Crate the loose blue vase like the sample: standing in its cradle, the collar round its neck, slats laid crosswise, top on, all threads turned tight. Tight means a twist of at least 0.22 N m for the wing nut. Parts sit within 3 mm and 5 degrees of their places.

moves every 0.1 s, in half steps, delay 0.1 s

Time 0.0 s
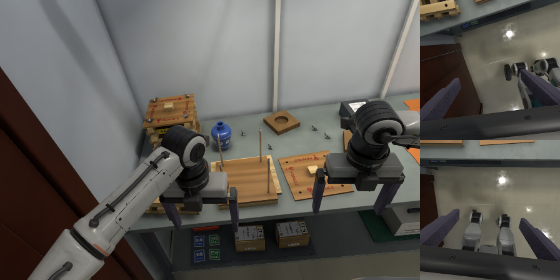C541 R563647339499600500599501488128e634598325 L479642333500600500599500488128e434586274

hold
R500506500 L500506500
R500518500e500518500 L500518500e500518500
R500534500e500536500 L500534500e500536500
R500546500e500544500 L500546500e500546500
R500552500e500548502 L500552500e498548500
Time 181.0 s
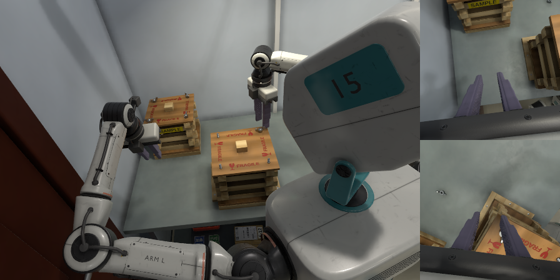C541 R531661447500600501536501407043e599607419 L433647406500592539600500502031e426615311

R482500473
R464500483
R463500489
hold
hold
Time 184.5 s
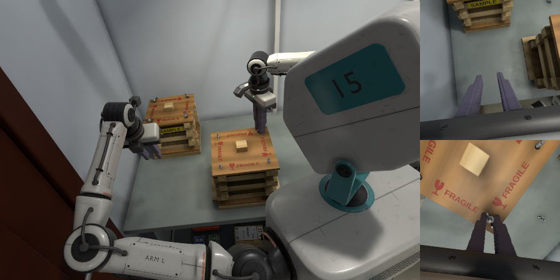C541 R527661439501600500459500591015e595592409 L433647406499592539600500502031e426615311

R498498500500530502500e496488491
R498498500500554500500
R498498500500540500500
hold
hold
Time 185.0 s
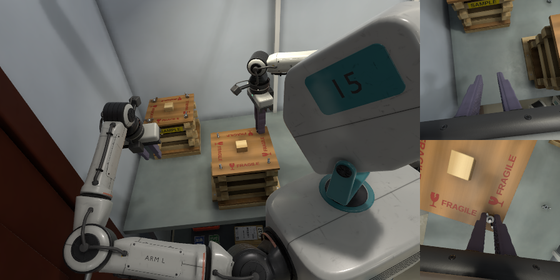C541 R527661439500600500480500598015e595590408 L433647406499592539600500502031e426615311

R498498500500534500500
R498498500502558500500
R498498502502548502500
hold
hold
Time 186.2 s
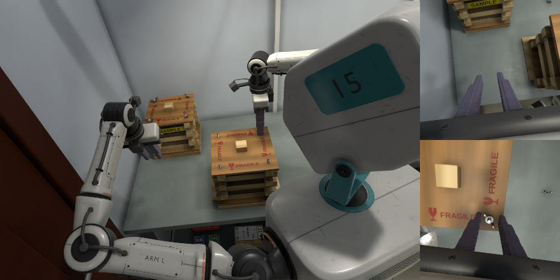C541 R526661439500600500507500600036e594589406 L433647406499592539600500502031e426615311

hold
R502468502500500500496
R507434503500496500500
R520414508500486500500
R535418513500476500500
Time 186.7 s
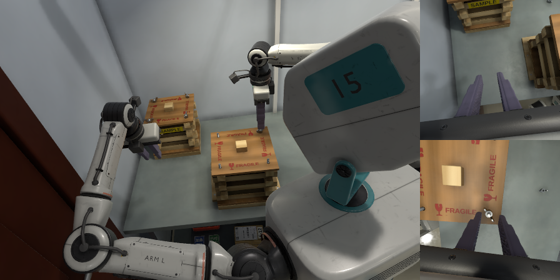C541 R528651439500600501505499600036e594587405 L433647406500592539600500502031e426615311

R547456519500468500500
R553500522500464498500
R556530523498462498500
R554540524500462500500
R554542524500462500500
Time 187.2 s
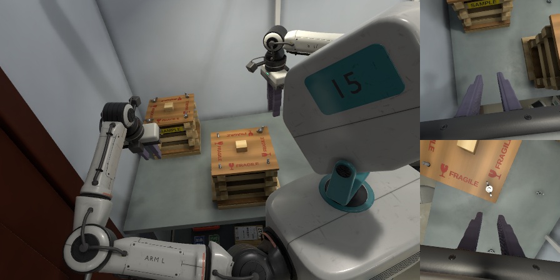C541 R541647445500600500473500596032e605587407 L433647406500592539600500502031e426615311

R556542523500462498500
R556544523500464498500
R556544523500464500500
R554542524500462500500
R555542521500462500500e544520507
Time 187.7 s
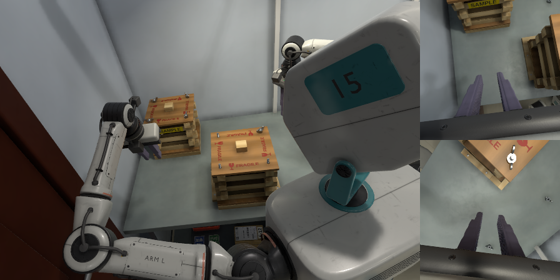C541 R557659451500600500441500581032e619593411 L433647406500592539600500502031e426615311

R555542521500462500500
R554542524500462500500
R554542524500464500500
R556542523500464500500
R556542523502462500500
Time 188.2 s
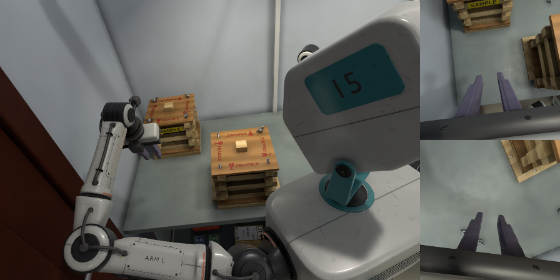C541 R572671458499600500416500554032e632600414 L433647406500592539600500502031e426615311

R556542523502462500500
R554542524500462500500
R554542524500462498500
R554542524500462498500
R556542523500462500500
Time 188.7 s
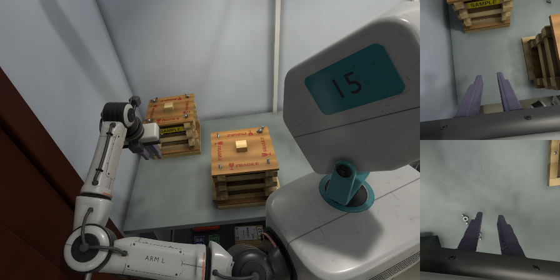C541 R587682464500600500402500520032e642608414 L433647406500592539600500502031e426615311

R556542523500462500500
R554542524500462500500
R553550522500464500500
R551556522502466500500
R540556518502472500500
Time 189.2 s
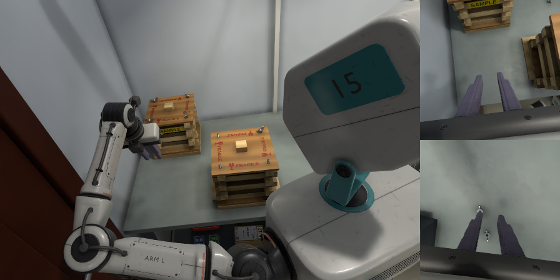C541 R603696470500600499401500484032e649617414 L433647406500592539600500502031e426615311

R525550511500482500500
R513530505500490500500
hold
hold
hold
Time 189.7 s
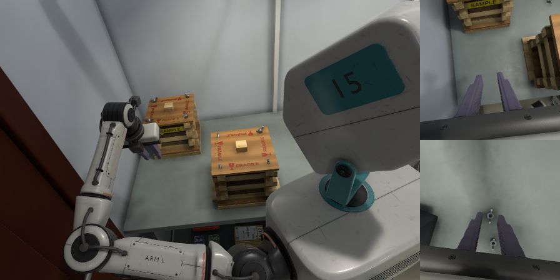C541 R608704473500600500404500472032e652622414 L433647406499592539600500502031e426615311

R498518500
R498534500
R498534500
R498524502
R500514500
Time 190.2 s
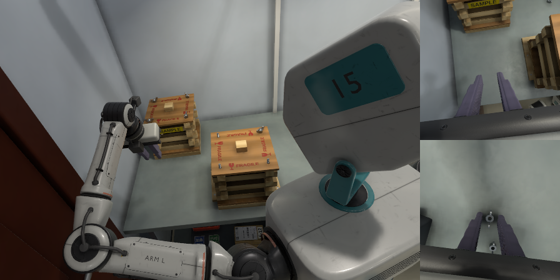C541 R607710473500600500404500472032e651624415 L433647406499592539600500502031e426615311

hold
hold
R500498500500500500468
hold
hold
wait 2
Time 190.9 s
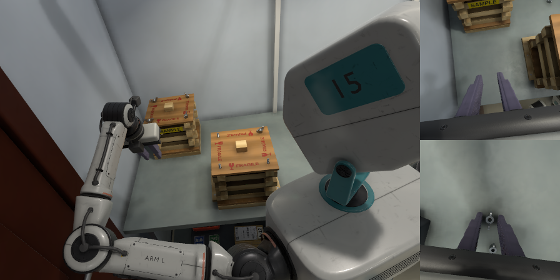C541 R607711473500600500404500472024e651625415 L433647406499592539600500502031e426615311

hold
hold
hold
R495470497500496500500
R490438492500492500500
R482416483500486500500
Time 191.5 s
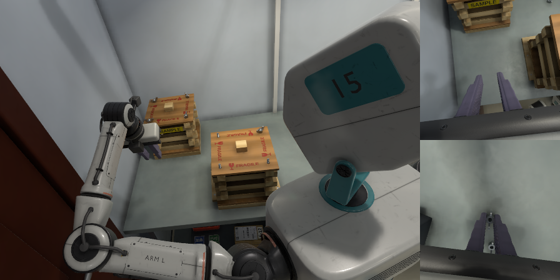C541 R607707472500600500405500470016e651624414 L433647406499592539600500502031e426615311

R477408478500482500500
R470410471500476500500
R462418465498472500500
R455438460498468498500
R453458459500464498500
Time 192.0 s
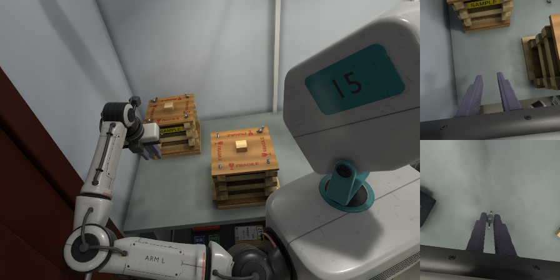C541 R598683465500600500413500450016e652616412 L433647406499592539600500502031e426615311

R453470459500464500500
R454474456498464500500
R452474457498464500500e484480501
R453472459498464500500e482478502
R452472457498464500500e480482502
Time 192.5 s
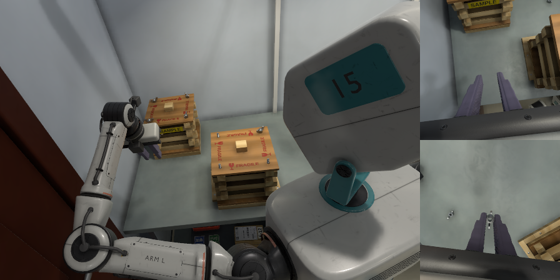C541 R585675453500600500436500423016e648611412 L433647406499592539600500502031e426615311

R452474457500464500500e478486504
R453474459500464500500e476484505
R453474459498464500500e474480503
R452472457498464502500
R452472457500466500500
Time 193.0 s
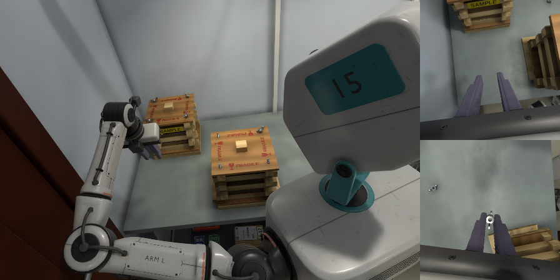C541 R572667441500600500467500406016e642605413 L433647406499592539600500502031e426615311

R453472459500466500500
R453474459498464500500
R453474459498464500500
R453474459500464500500
R452472457500464500500
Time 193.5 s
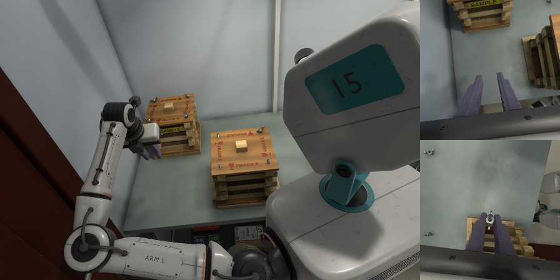C541 R560660430500600500497500400016e632601414 L433647406499592539600500502031e426615311

R452472457498464500500e459480498
R453474459498464500500e458480496
R453474459500464502500
R452472457500464502500
R453472459500466500500
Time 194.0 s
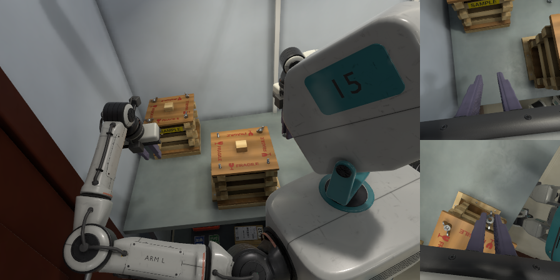C541 R545652417500600500535500406016e621596414 L433647406499592539600500502031e426615311

R453474459500466500500
R452478457498464500500
R453496459498464500500
R456518462500466500500
R468534472500476500500e472506502
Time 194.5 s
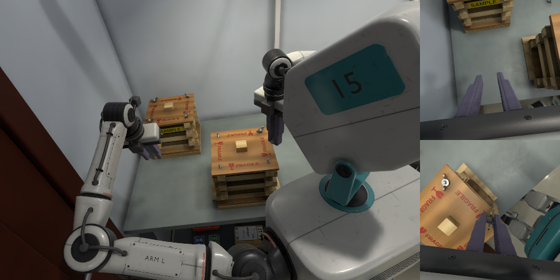C541 R532647405500600500565500424016e607593412 L433647406499592539600500502031e426615311

R482542483500486500500
R493528493
R498510498
hold
hold
R496500493
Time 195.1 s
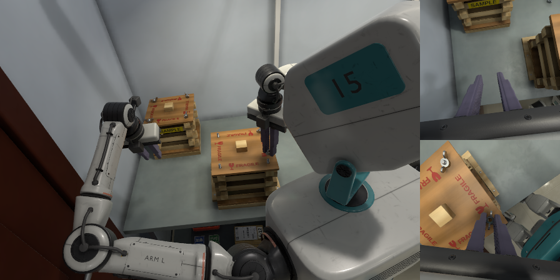C541 R528654402500600500572500430016e602595413 L433647406499592539600500502031e426615311

R493500485
R492500481
R492502481500502502500
R494506489
R497510496
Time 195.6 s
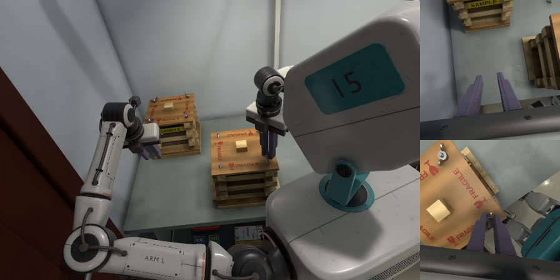C541 R527654399500600500571500430016e600595412 L433647406500592539600500502031e426615311

R500514500
R500516502
R500514500
R500514500
R500510500
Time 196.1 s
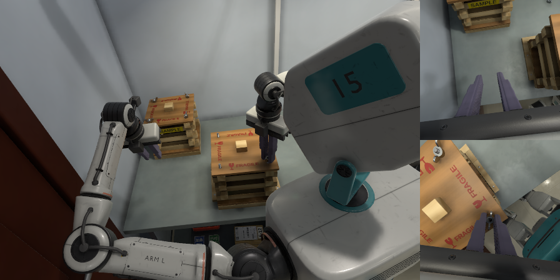C541 R527658398500600500571500429016e600596413 L433647406499592539600500502031e426615311

R500510500
hold
hold
R500502500500500498528
hold
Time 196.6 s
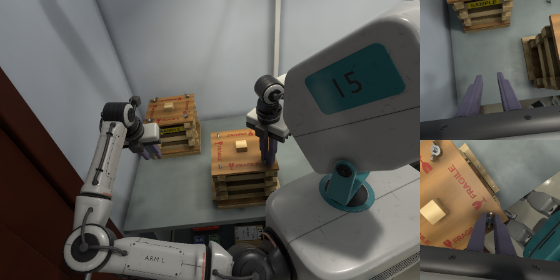C541 R527660398500600500571500429016e600597414 L433647406499592539600500502031e426615311

hold
hold
R500502500
hold
R502500502
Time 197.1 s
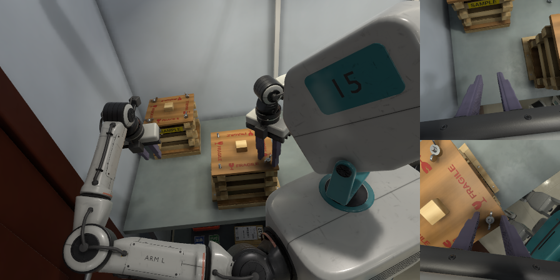C541 R527660398500600500571500429044e600597414 L433647406499592539600500502031e426615311

R516498509
R532496516
R535498511
R533500501
R534500485
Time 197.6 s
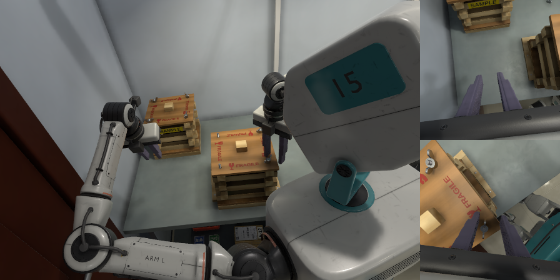C541 R533660400500600500571500430044e605597415 L433647406500592539600500502031e426615311

R534500468e531490494
R523500463e519486492
R505498464
R475498456
R453500448
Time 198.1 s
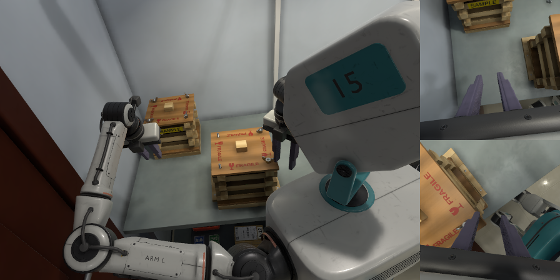C541 R538660392500600500571500429044e610595414 L433647406499592539600500502031e426615311

R450500463
R461500490
R465500517
R464502534
R477502537
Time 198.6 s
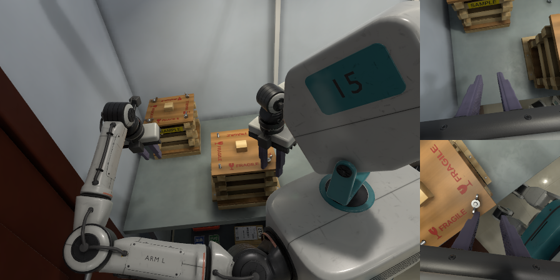C541 R526660388501600500571499429043e598594411 L433647406499592539600500502031e426615311

R495500536
R526500546500500502500
R548500554e558506515
R550500537
R538500508
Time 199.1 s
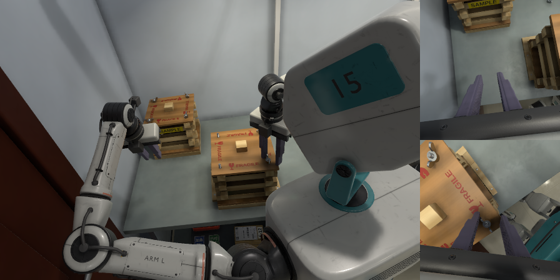C541 R531660400500600500571500429044e603597414 L433647406500592539600500502031e426615311

R535500483
R536500466
R523500463
R505500464
R475500456
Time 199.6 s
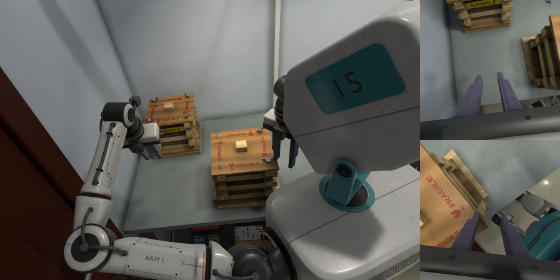C541 R539660395500600500571500429044e611596414 L433647406500592539600500502031e426615311

R452500446
R450500463e445486483
R460500492
R465500517
R464502532
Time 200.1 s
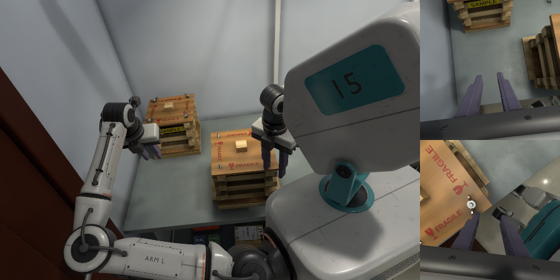C541 R528660387501600500571500429043e600593411 L433647406499592539600500502031e426615311

R475502536
R495500536
R526500546
R548500554
R550500537
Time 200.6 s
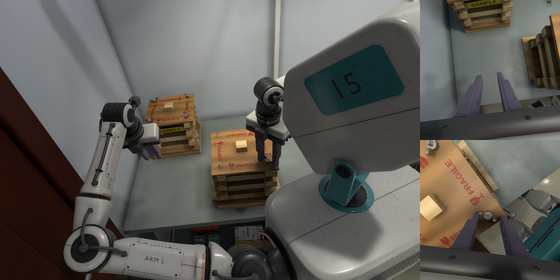C541 R528660397500600500571500430044e599596413 L433647406500592539600500502031e426615311

R540500508
R535500483
R536500468e527488494
R523500463
R505500462
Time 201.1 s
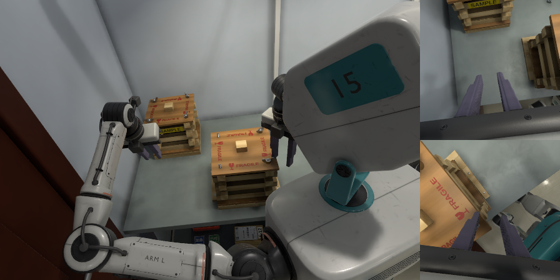C541 R539660396500600500571500430044e611596414 L433647406500592539600500502031e426615311

R474502454
R453502448
R450500465
R460500492
R464500515
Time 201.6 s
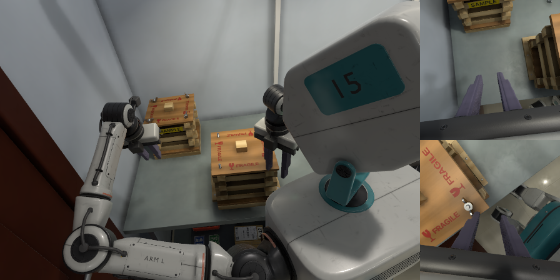C541 R530660386501600500571500429044e601593412 L433647406499592539600500502031e426615311

R464502532
R475500538
R495500536e507502503
R526500546
R547500552
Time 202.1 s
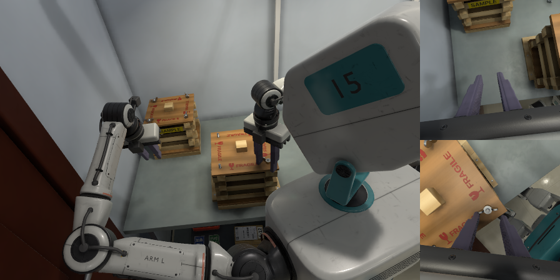C541 R524660393500600499571499430043e597595412 L433647406499592539600500502031e426615311

R550500537
R538500508
R535500483
R536500466
R523500463
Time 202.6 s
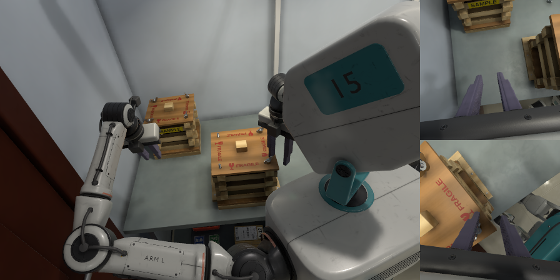C541 R537660398500600500571500429044e609597415 L433647406500592539600500502031e426615311

R505500464
R475500456
R453500448e441480481
R452500463
R461500490
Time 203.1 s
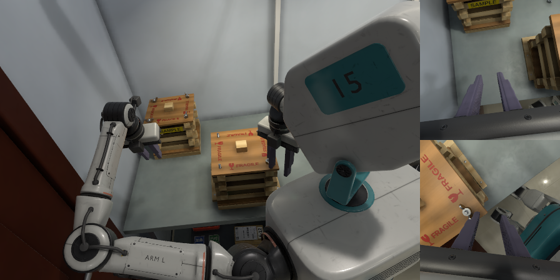C541 R534660388500600500571500429044e604593412 L433647406499592539600500502031e426615311

R464502515
R464502532
R475502538
R493500534
R517500531
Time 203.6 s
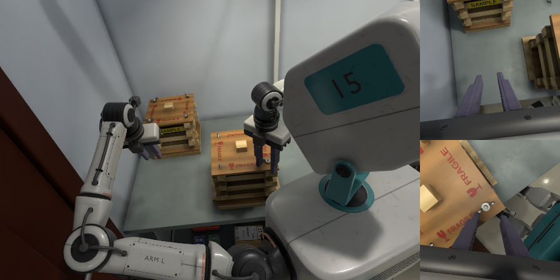C541 R524661392500600500571499430043e597595411 L433647406499592539600500502031e426615311

R530500529
R526500517
hold
hold
hold
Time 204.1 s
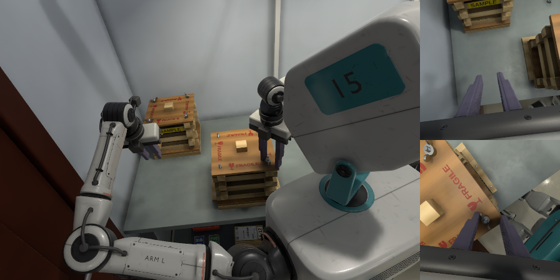C541 R529661397500600500571500430044e602596414 L433647406500592539600500502031e426615311

R493500504
R486500509500500500460
R489500506500500500460
R496500503500500500460
hold
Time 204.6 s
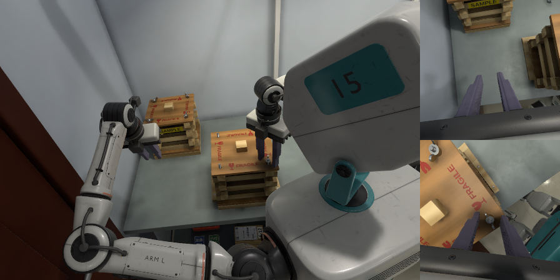C541 R527661398500600500571500430036e600596413 L433647406499592539600500502031e426615311

R500500498500500500475
hold
R500500500500508500500
R500500500500542500500
R500500500500582500500e504472481
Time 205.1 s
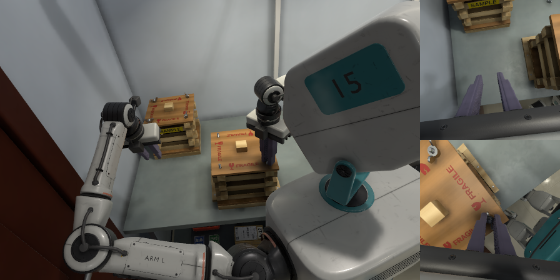C541 R527661398500600500566500425015e600596413 L433647406499592539600500502031e426615311

R500500500500598500500
R500500500500600500500
R500500500502602500500 L500500500
R500500500502602500500e500466471
R500500500502602500500
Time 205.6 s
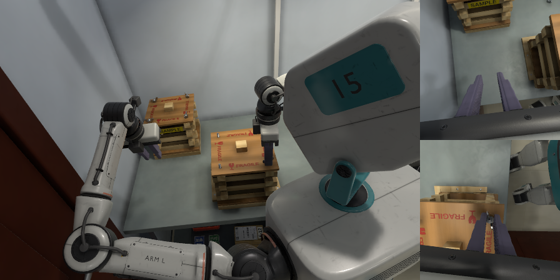C541 R527661398500600500480500402015e601589408 L433647406499592539600500502031e426615311

R500500500502602500500
R500500500500602500500e497466466
R500500500500604500500
R500500500502604500500
R500500500502604500500
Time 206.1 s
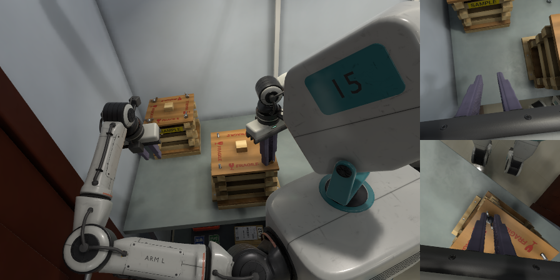C541 R527661398500600499408500461015e601580399 L433647406499592539600500502031e426615311

R500500500502604500500
R500500500500604500500
R500500500500604500500
R500500502502596500500e490484471
R500500502502560498500
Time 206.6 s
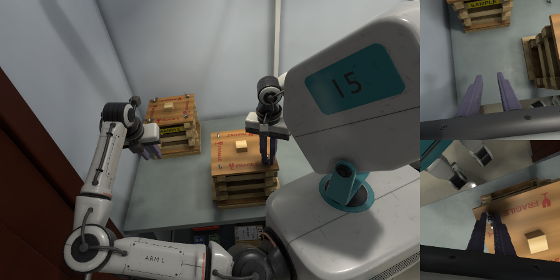C541 R527661398499600500415500553015e599573389 L433647406499592539600500502031e426615311

R500500500500524500500
R500500500500508500500
hold
R500500500500508500500
R500500500500530500500e499504506
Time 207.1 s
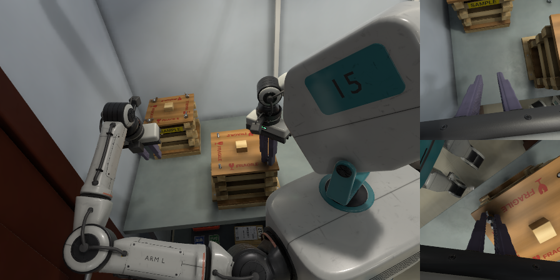C541 R527661398500600500425500567015e598572388 L433647406499592539600500502031e426615311

R500500500500552498500
R500500502500544500500
R500500502500524500500
hold
hold
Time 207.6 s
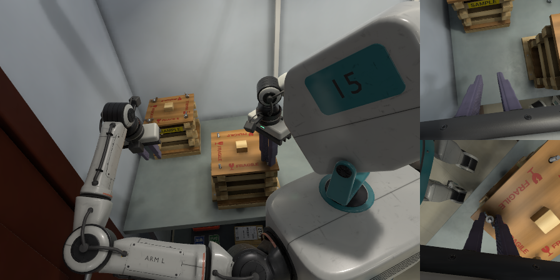C541 R527661398500600500441500580021e598572387 L433647406499592539600500502031e426615311

R500500500500512500515
hold
hold
R498500500500510500500
hold
R500500500
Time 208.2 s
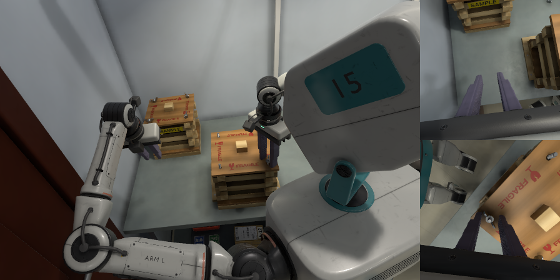C541 R527661398500600500444500583036e598572387 L433647406499592539600500502031e426615311

hold
hold
R508478511500496500496
R519458525500490500500
R539472549500478500500e547516539
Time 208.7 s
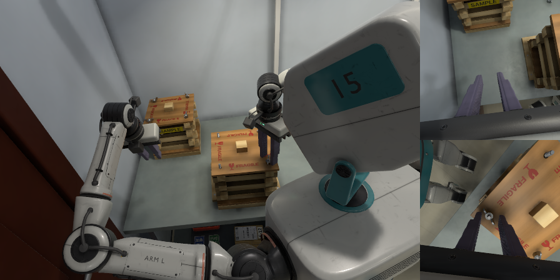C541 R528657400500600500443500582036e599572387 L433647406500592539600500502031e426615311

R558498572500468500500e562534563
R566512583500466500500e565538556
R566514583500466500500e558534543
R563520581500466498500
R563528579500466498500
